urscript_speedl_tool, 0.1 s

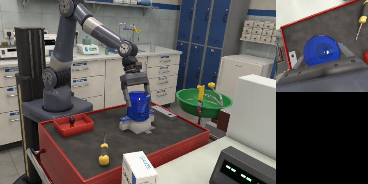R 30 358 916, 28 89 -36, -79 0 -61, 96. Camera 1358, 2 33 95, 100 -7 0

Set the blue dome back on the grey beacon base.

speedl(in_tool([-0.016, 0.003, 0.035, 0.00, 0.00, 0.00]), a=5)
rq_move(42)
